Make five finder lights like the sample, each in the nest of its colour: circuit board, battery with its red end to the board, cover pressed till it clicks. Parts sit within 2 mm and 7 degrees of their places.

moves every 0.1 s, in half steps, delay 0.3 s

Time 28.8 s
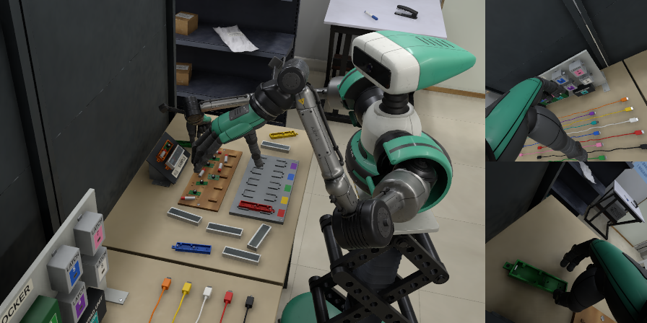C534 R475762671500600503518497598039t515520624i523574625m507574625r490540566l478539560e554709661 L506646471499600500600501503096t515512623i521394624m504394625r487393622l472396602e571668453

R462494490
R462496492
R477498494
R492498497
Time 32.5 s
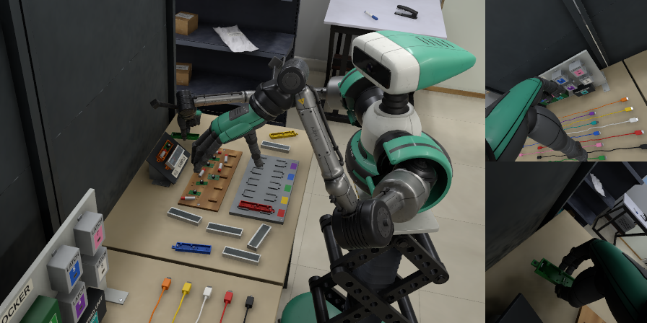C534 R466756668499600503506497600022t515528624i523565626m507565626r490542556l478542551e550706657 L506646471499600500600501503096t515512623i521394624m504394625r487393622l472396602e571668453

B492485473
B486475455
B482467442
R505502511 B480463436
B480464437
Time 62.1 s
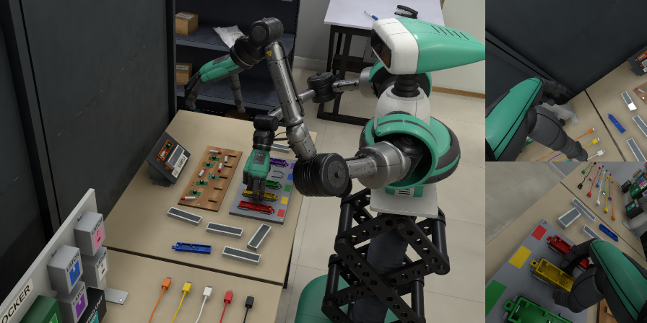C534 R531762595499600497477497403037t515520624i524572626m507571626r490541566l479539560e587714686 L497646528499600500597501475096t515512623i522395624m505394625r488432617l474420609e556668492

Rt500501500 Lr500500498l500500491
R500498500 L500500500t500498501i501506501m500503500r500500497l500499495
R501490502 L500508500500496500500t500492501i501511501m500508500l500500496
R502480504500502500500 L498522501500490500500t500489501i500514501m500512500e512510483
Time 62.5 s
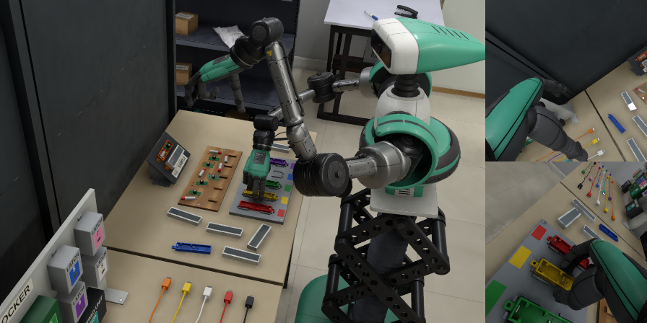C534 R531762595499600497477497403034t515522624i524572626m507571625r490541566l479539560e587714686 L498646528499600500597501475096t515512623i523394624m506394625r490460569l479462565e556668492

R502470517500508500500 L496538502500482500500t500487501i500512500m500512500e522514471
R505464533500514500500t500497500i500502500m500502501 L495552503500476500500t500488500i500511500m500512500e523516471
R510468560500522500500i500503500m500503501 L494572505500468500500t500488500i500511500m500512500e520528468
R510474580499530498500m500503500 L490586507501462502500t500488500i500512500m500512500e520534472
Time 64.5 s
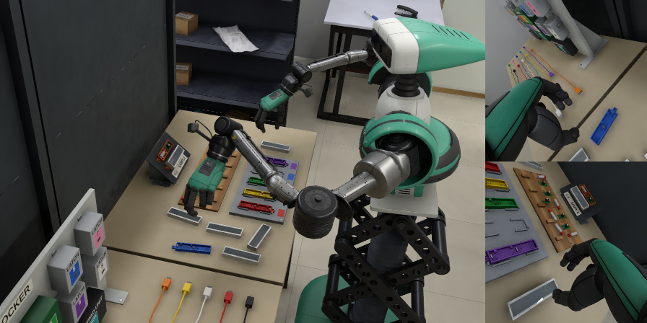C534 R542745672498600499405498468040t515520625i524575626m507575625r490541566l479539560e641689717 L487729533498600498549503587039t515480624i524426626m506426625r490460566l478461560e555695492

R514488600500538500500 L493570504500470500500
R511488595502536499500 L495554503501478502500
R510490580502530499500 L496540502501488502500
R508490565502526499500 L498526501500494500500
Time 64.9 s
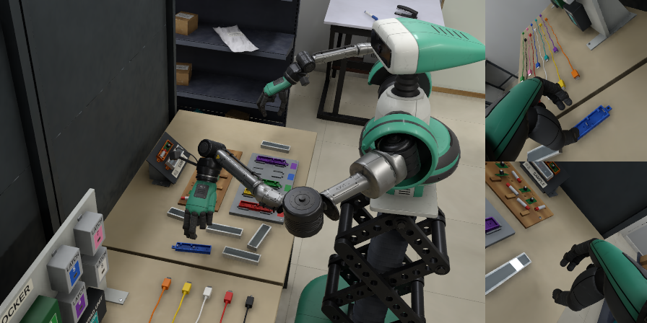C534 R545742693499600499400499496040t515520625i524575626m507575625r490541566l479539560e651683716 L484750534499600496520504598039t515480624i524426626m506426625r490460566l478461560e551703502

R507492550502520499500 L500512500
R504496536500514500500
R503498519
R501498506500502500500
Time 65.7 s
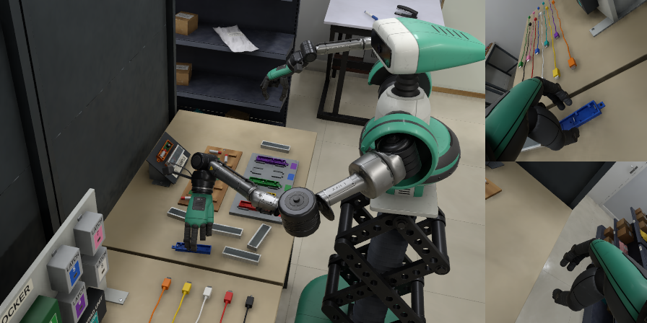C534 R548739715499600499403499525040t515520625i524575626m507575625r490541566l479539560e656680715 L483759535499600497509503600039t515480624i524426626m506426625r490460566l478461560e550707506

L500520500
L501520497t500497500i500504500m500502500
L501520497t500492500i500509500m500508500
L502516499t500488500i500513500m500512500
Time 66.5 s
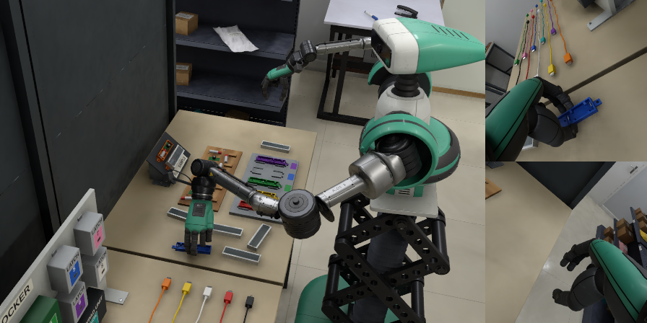C534 R548739715499600500403499525040t515520625i524575626m507575625r490541566l479539560e656680715 L483764535499600497509503600023t515473624i524435626m506435626r490460566l478461560e550709507

Lt502488496i499507498m500505497r500500497l501500497
hold
Lt502488497i499508498m500506498r500500497l501500497
Lr500500497
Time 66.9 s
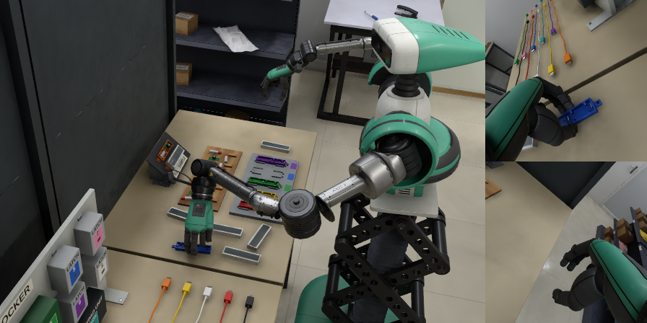C534 R548739715499600499403499525040t515520625i524575626m507575625r490541566l479539560e656680715 L483764535499600497509503600022t515473625i524436626m506435625r490460565l479461559e550709507

Ll500500498
Lr500500497l500500498
hold
L500500500r500499497l500499498
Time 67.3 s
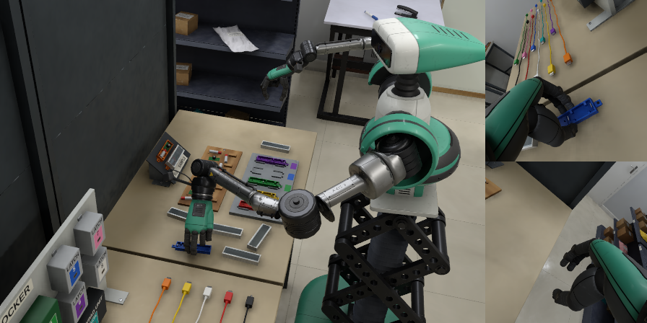C534 R548739715499600499403499525040t515520625i524575626m507575625r490541566l479539560e656680715 L483764535499600497509503600021t515473624i524437626m507436625r490460561l479461555e550709507

L501492502
L503484505500502500500
L508472512500510500500r499499498l500499498
L512466521500518500500
L520470532500532500500
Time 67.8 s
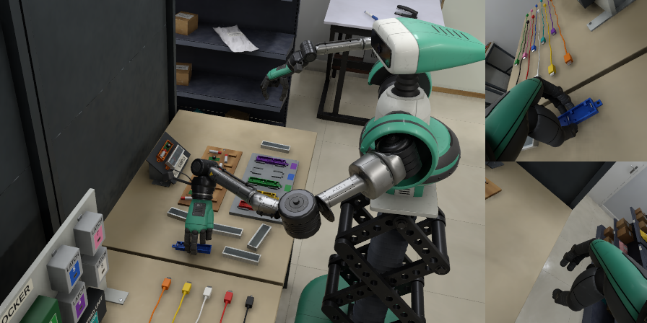C534 R547739715499600499403499525040t515520625i524575626m507575625r490541566l479539560e656680715 L483764535499600497509503600021t515473624i524437626m507436625r491459558l479460553e550709507

L527480545500544500500r500498499l500499499e508486476
L533490553500554500500
L536494560502560499500
L539498561501562497500
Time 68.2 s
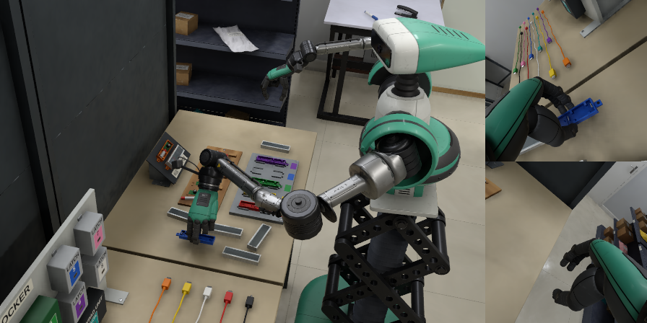C534 R548739715499600499403499525040t515520625i524575626m507575625r490541566l479539560e656680715 L486758540498600497525503597021t515473624i524437626m507436625r490458556l478459551e551707504

L540498563499564498500
L540498563500564500500
L539500561502564499500e510490479
L537500562502562499500
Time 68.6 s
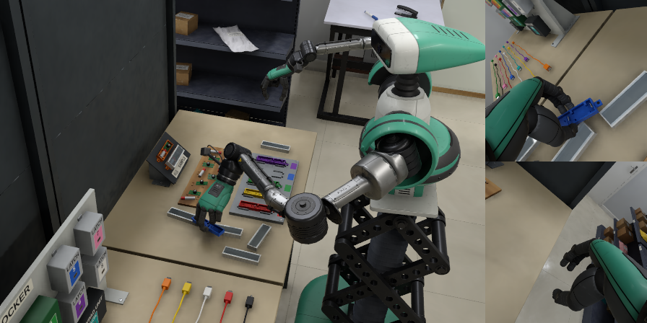C534 R548739715499600499403499525040t515520625i524575626m507575625r490541566l479539560e656680715 L494757552498600497563503578021t515473624i524437626m507436625r490457555l478458550e553706499

L537498562502562499500
L538496564502564499500
L539498561502564499500
L539498561502562499500
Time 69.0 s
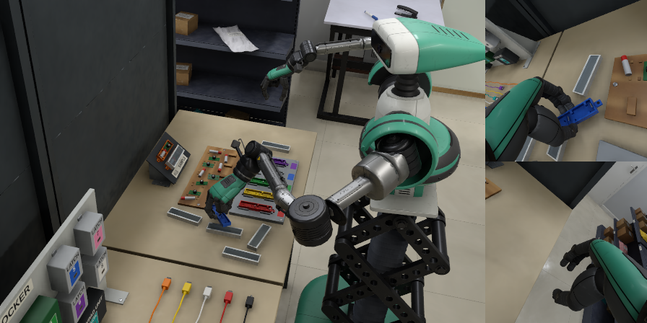C534 R548739715499600499403499525040t515520625i524575626m507575625r490541566l479539560e656680715 L501757565497600499590504543021t515473624i524437626m507436625r490457555l478458550e555704496

L537498562502562499500e502490495
L537498562502564499500
L537498562502564499500
L537500562502562499500
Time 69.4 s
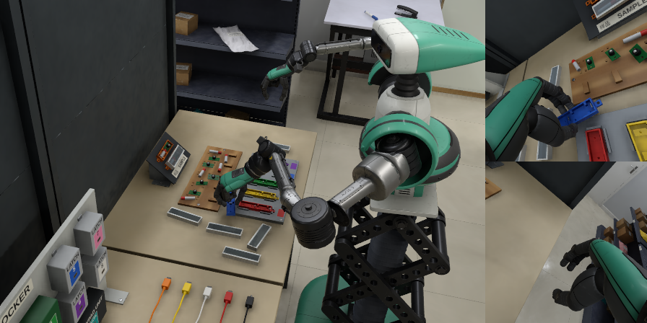C534 R548739715499600499403499525040t515520625i524575626m507575625r490541566l479539560e656680715 L509756578497600500600503499021t515473624i524437626m507436625r490457555l478458550e556704494

L537498562502562499500
L537498562502562499500
L537498562500564500500t503487497e484492517
L537498562500564500500e480490523
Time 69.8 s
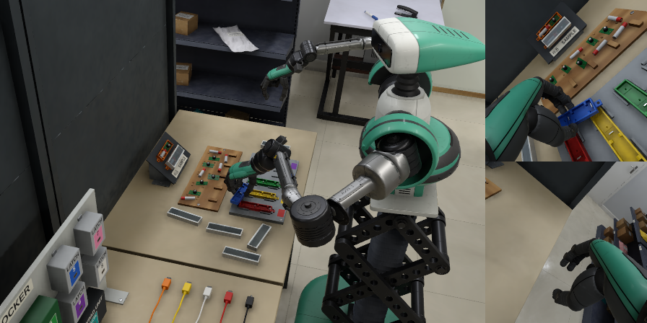C534 R548739715499600499403499525040t515520625i524575626m507575625r490541566l479539560e656680715 L517756590497600501590503456021t515473624i524437626m507436625r490457555l478458550e556703494

L537498562502564499500e478492529
L536498563502562499500e478494533
L535498561502562499500
L537496562502562499500
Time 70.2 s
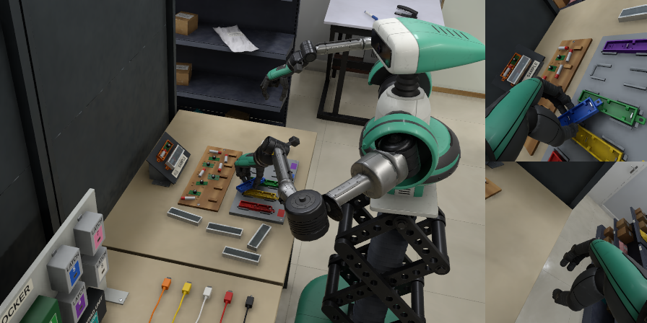C534 R548739715499600500403499525040t515520625i524575626m507575625r490541566l479539560e656680715 L525756603498600502561502421021t516473624i524437626m507436625r490457555l478458550e553702498

L536498560502562499500
L535500556500558500500
L529502550501552502500
L525504541501542502500
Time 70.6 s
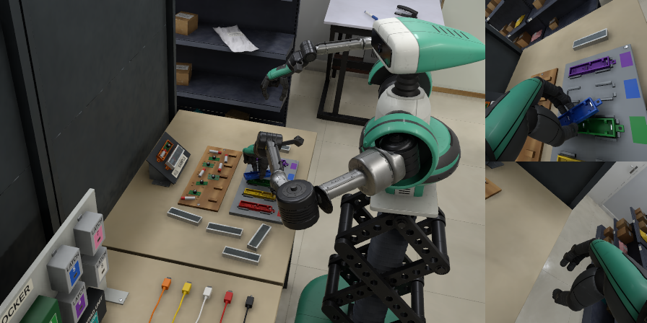C534 R548739715499600500403499525040t515520625i524575626m507575625r490541566l479539560e656680715 L534756618500600503516503401021t516473624i524437626m507436625r490457555l478458550e547701509

L520506530502532499500
L512510519500520500500t500487497
L507514510500512500500
hold
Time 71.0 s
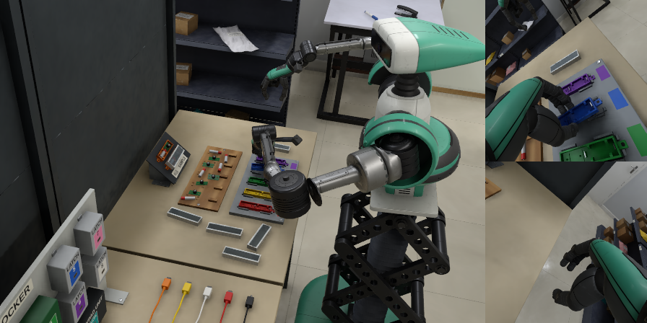C534 R548739715499600500403499525040t515520625i524575626m507575625r490541566l479539560e656680715 L539757627501600503485503401021t516473624i524437626m507436625r490457555l478458550e544703519

L502504499
hold
L500500500
L500500500
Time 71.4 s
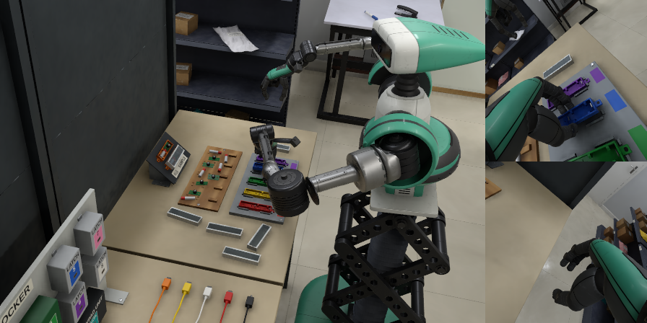C534 R547739715499600499403499525040t515520625i524575626m507575625r490541566l479539560e656680715 L540758628501600503479503402021t515473624i524437626m507436625r490457555l478458550e544704521

L499502498
L500504496
L500508496
L499512498499500503500
L500512500
L500510500500500500500t501490498i499505499m500503499
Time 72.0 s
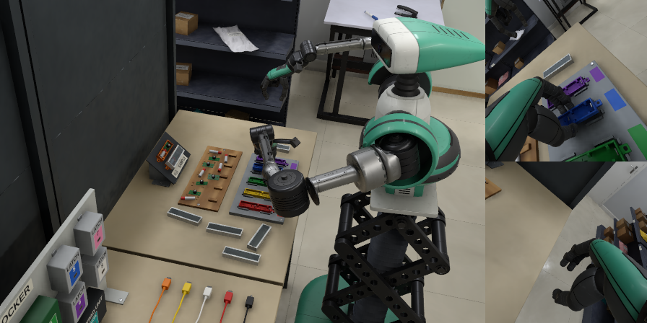C534 R548739715499600499403499525040t515520625i524575626m507575625r490541566l479539560e656680715 L540759627501600503479503402021t515473624i524437626m507436625r490457555l478458550e544704520

Lt500497500i500502500m500501500
Lt500501500i500499500m500499500
Lt500501500i500499500m500499500
L500502500t500502500i500498500m500498500
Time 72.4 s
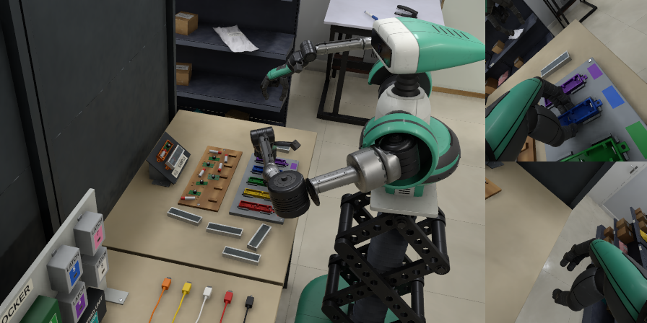C534 R548739715499600499403499525040t515520625i524575626m507575625r490541566l479539560e656680715 L540761627500600502479502402021t515473624i524437626m507436625r490457555l478458550e544705521

Lt500502500i500498500m500498500
Lt500506500i500493500m500494500r500501501l500501501
Lr500501502l501503503
Lt500506500r500502506l500501504
Li499499499r500501504l501502504
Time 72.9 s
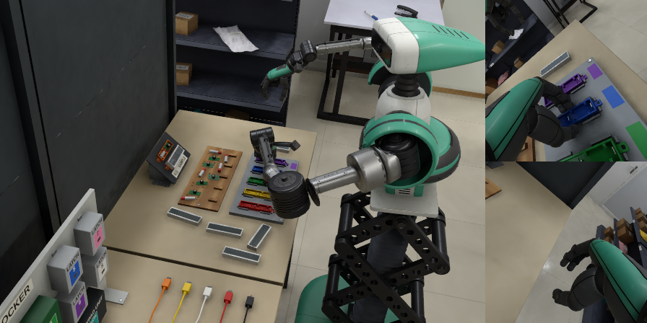C534 R548739715499600499403499525040t515520625i524575626m507575625r490541566l479539560e656680715 L540761627500600502479502402028t515476624i524433626m507432625r490457556l478458551e544705521

Lt500504500r500501507l501501505
Lt500503500
Lr500501504l500499503
Lr500500502l500500502
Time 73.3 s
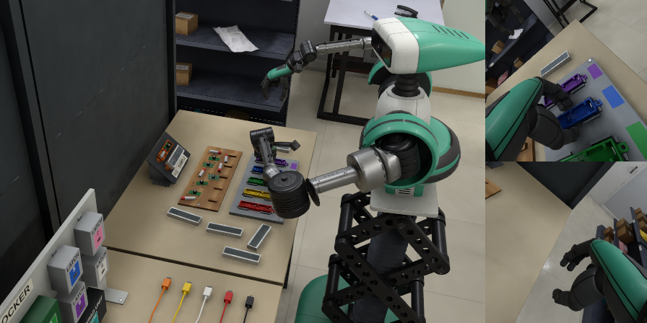C534 R548739715499600499403499525040t515520625i524575626m507575625r490541566l479539560e656680715 L540762627500600502479502402036t515479624i524429626m507429625r490459561l478461555e544705521

Lt500501500
L500498500
L500490500
L500480500t501500500e495486498
L500472500t500497500
L500470500
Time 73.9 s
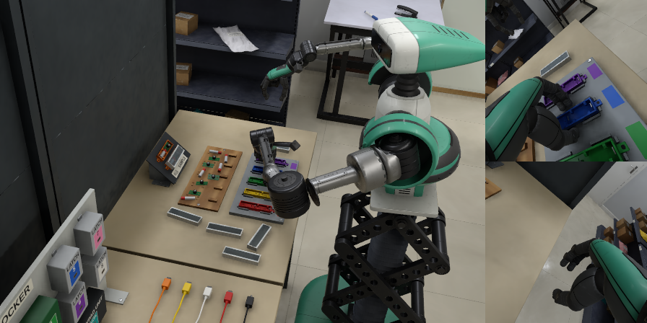C534 R548739715499600499403499525040t515520625i524575626m507575625r490541566l479539560e656680715 L540762627500600502479502402037t515481624i523429625m507429625r490459566l479461559e544705521

L500476500
hold
hold
hold
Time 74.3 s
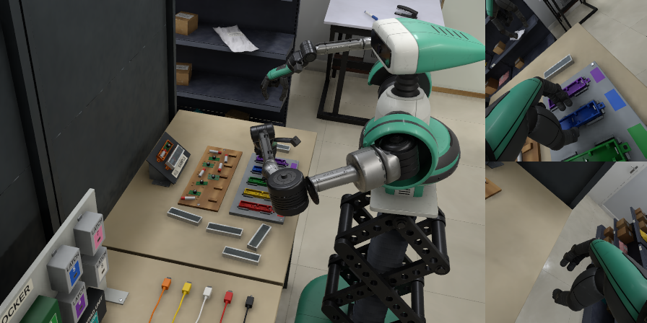C534 R548739715499600500403499525040t515520625i524575626m507575625r490541566l479539560e656680715 L540757627500600502479502402035t515479624i523429625m507429625r490459566l479461559e543702520

Lt500500501i500498501m500501499
Lt500508502i499490502m499509494
Lt500520502i496478502m498524477
Lt500528499i493472498m499524462
Lt500526497i494477496m498515462
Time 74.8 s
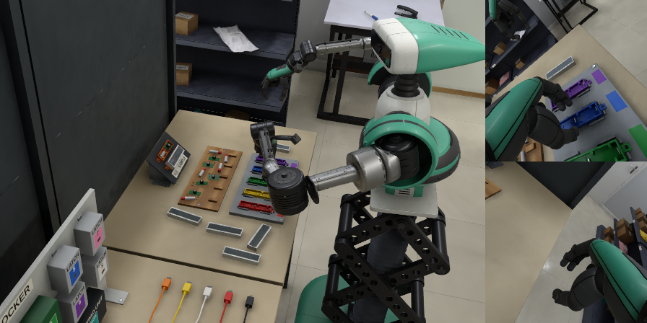C534 R548739715499600499403499525040t515520625i524575626m507575625r490541566l479539560e656680715 L540756627500600502479502402035t515479625i523427626m507429625r490459566l479461559e543702520

Lm500506476
Li497494498m501503490
Lm501501494
Lm501500495
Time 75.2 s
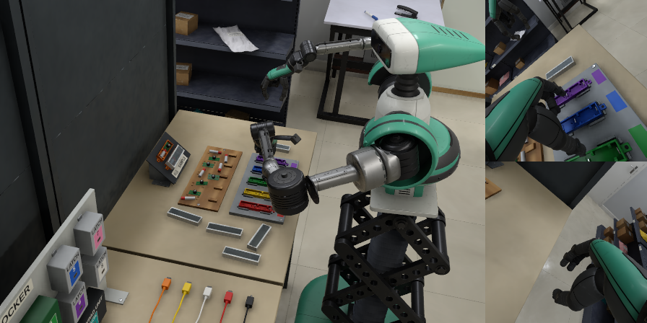C534 R548739715499600499403499525040t515520625i524575626m507575625r490541566l479539560e656680715 L540756627500600502479502402067t515508624i517397625m505455583r490459566l479461559e543702520

hold
hold
hold
hold
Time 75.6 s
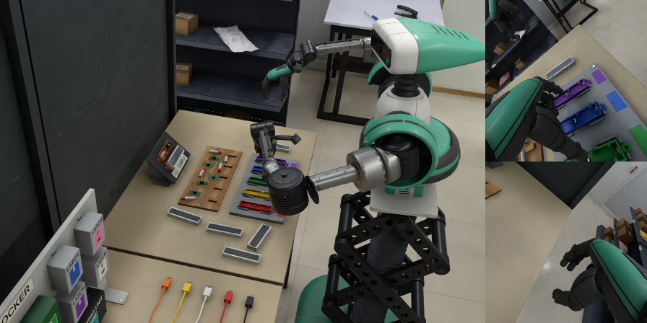C534 R548739715499600499403499525040t515520625i524575626m507575625r490541566l479539560e656680715 L540756627500600502479502402072t515512623i515394623m506457574r490459566l479461559e543702520

hold
L493500504500496500500t500490501i500512502
L481500507500488500500t500484501i500517500
L468502512500480500500t500485499i500516497
L457502517500472500500t500489493i500512489
L440504523498462501500t501489486i501512484
L427504527499454503500t501490485i501511487
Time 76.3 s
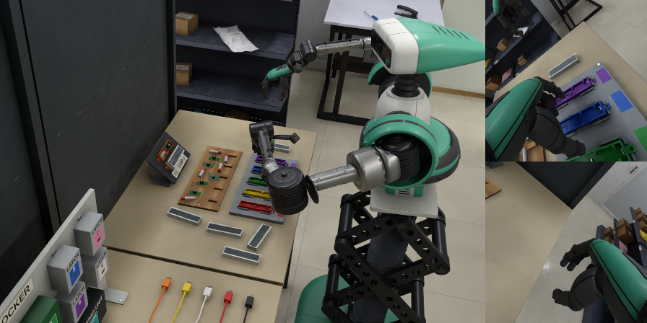C534 R548739715499600499403499525040t515520625i524575626m507575625r490541566l479539560e656680715 L537756628500600502485502401052t515500624i515409625m506457574r490459566l479461559e543702521

L417504530499448503500t501490489i501510493e492490538
L411504533498444501500t501488494i501509498e492490546
L408504535498442501500t501490498i501505500e494494556
L409506536499444503500t501490499i501505500e497500562
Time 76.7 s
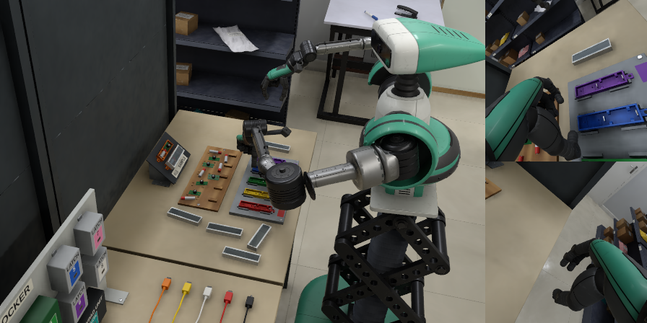C534 R548739715499600500403499525040t515520625i524575626m507575625r490541566l479539560e656680715 L522757634500600501517501402028t516485609i516425608m506457574r490459566l479461559e542701527

L416504533499448503500t500496500i500501500e500498563
L425506528499452503500t499504499i500503499m500500499r500500499l500499499e503500561
L437508522501460502500t500504500i500502500m500500501r500501500l500499500e504500554
L453510517501470502500t500499500i500503500m500500501
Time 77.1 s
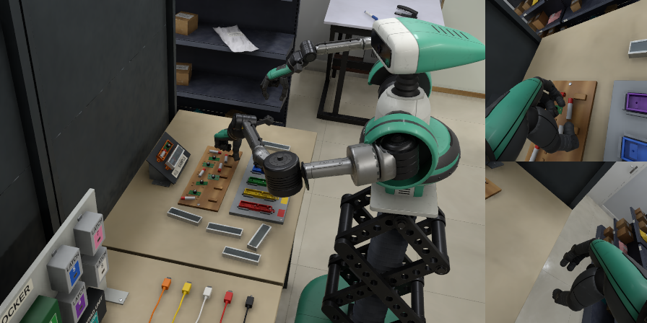C534 R548739715499600500403499525040t515520625i524575626m507575625r490541566l479539560e656680715 L506758640499600500550500413014t517474606i517432608m506457574r490459566l479461559e541700536

L470512511501482502500m500500501r500500501l500500501
L485512505498490501500t500496500
L496510502t500499499i500502499m500500499
L500504500t501497499i501504499m500500497r500500498l501500498
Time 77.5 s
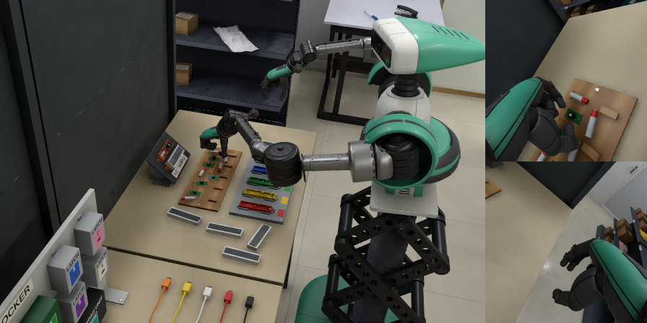C534 R548739715499600499403499525040t515520625i524575626m507575625r490541566l479539560e656680715 L494760644500600500570500429014t517475606i517434608m506457575r490460566l479460559e542701547

L500500500501500502500t500501500i500500501m500499500r499500500l501500500
Lt500498500i500501500m500499500r500500499l500500499
Lt500500501i499498501m500500502r500500501l500500501
L502500499
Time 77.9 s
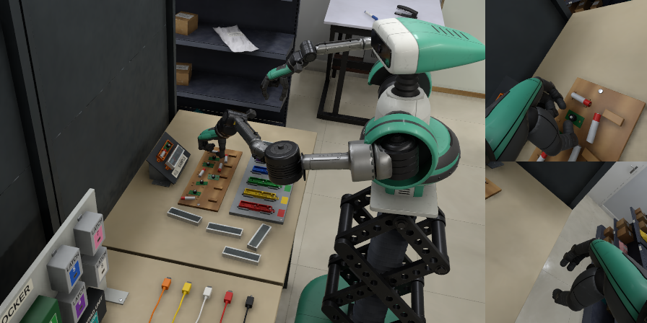C534 R548739715499600499403499525040t515520625i524575626m507575625r490541566l479539560e656680715 L493761645499600499572500431010t517472606i518437607m506457573r490460565l479461559e543701550

L502506499i500499500
L504512498502500499500
L504516498
L502518499
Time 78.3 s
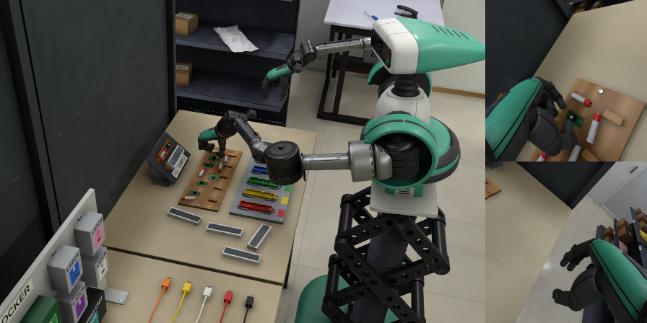C534 R548739715499600499403499525040t515520625i524575626m507575625r490541566l479539560e656680715 L493761645499600500572501431010t517471607i517435608m506457574r490460566l479461559e542701550

L500518500
L500514500
hold
L500502500
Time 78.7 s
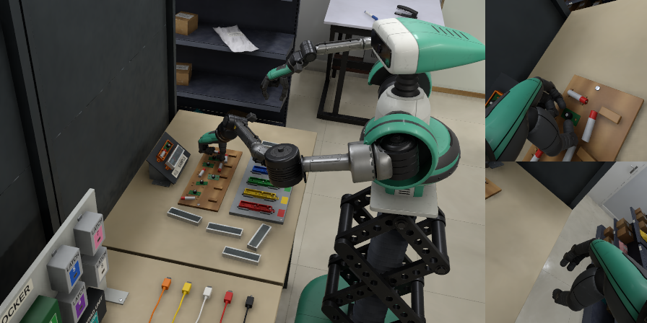C534 R548739715499600500403499525040t515520625i524575626m507575625r490541566l479539560e656680715 L494765645499600500572501431010t517471607i518435608m506457575r490460566l479461560e543703549

Lt500497500i500503500
Lt500495500i500505500
hold
Lt500497500i501505500
Lt500498500i501505500
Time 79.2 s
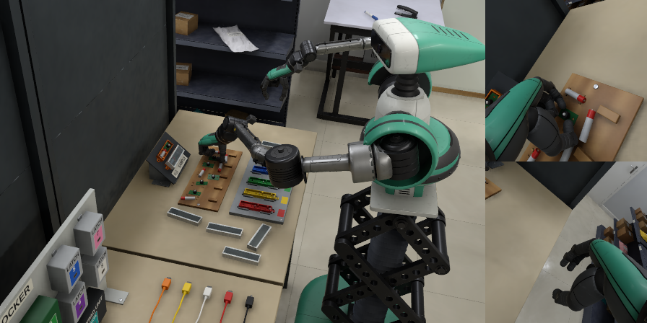C534 R548739715499600499403499525040t515520625i524575626m507575625r490541566l479539560e656680715 L494766645499600500572501431010t517471607i518436608m506457575r490460566l479461560e543704550

Li501505500
Lt500502499i500500499
Lt500499498i500502498m500500498r500500499l500500499
Lt501497498i500502498m500500497r500500497l500500497
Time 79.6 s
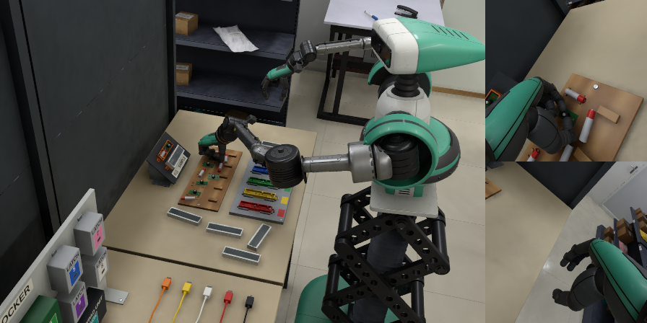C534 R548739715499600499403499525040t515520625i524575626m507575625r490541566l479539560e656680715 L493766645499600500572501431002t517466607i519442608m506457575r490460566l479461560e543704550

Li500503499m500500497
Lm500500497r500500497
Lt500497499i501504499m500500497r500500497l501499498
Lm500500497r500500497l501499498
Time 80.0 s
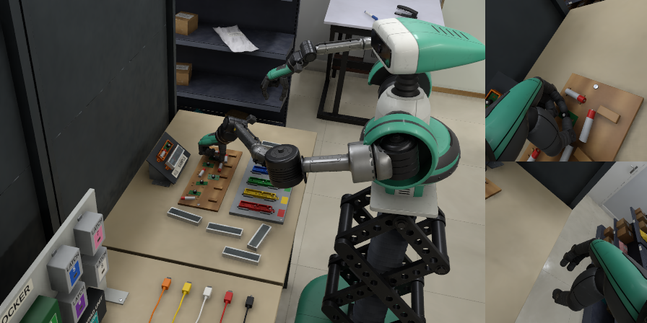C534 R548739715499600499403499525040t515520625i524575626m507575625r490541566l479539560e656680715 L493766645499600500572501431001t518466606i519443607m506456572r490460564l479461558e543704550

Lm500500497r500500497l501499498
L500494500m500500497r500500497l500500498
L502486499
L511474499500502500500m500500497r500499498l500499498
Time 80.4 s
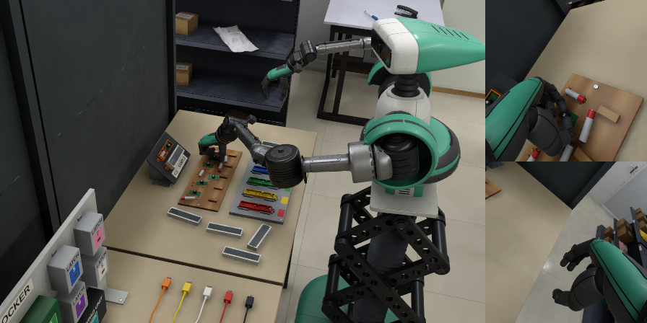C534 R548739715499600499403499525040t515520625i524575626m507575625r490541566l479539560e656680715 L493766645499600500572501431001t518466606i519443608m506456569r490460561l479460555e543704550

L524468499
L544470498500502500500
L564476498500502500500m500499499r499498499
L584486499502504499500e496494469
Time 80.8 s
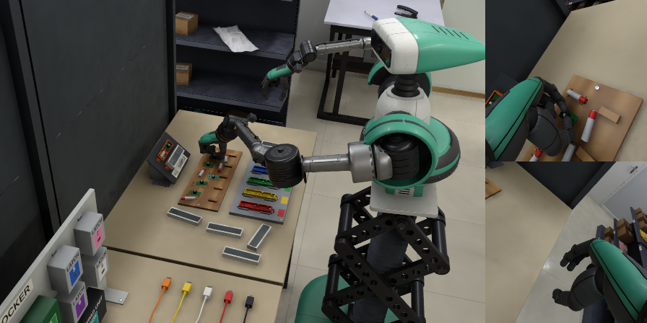C534 R547739715499600499403499525040t515520625i524575626m507575625r490541566l479539560e656680715 L494764645499600500572501430001t518466606i519443608m507456566r490460559l479459553e543703549

L595492498503506501500e497496470
L599496498
L597498499500506500500
L589500499
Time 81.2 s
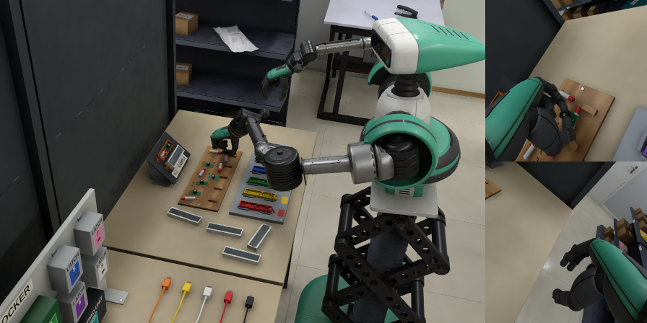C534 R548739715499600499403499525040t515520625i524575626m507575625r490541566l479539560e656680715 L509759644499600501570502429001t518466606i519443608m507456564r490458557l479458552e542701542

L578502499500504500500
L564504499500504500500e501504497
L550508498e500502500
L530510498500502500500
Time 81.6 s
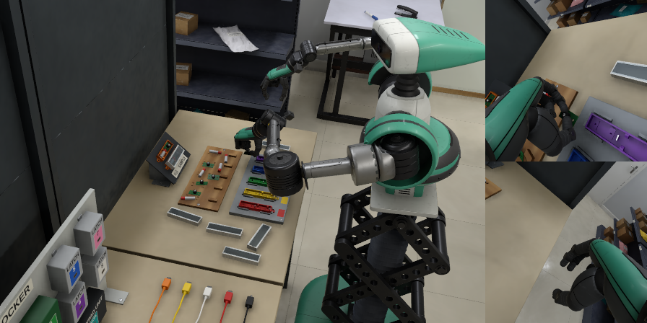C534 R548739715499600499403499525040t515520625i524575626m507575625r490541566l479539560e656680715 L526759644498600502568503427001t518466606i519443608m507455564r490458557l479458552e542703539

L515514499
hold
hold
hold
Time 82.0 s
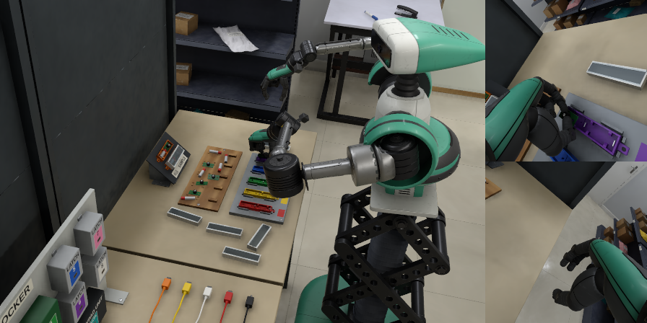C534 R548739715499600499403499525040t515520625i524575626m507575625r490541566l479539560e656680715 L536760644497600502566504425001t518466606i519443608m507455564r490458557l479458552e542704539

hold
hold
L500500500501498502500
L501502502502496504500
L501504502500494504500
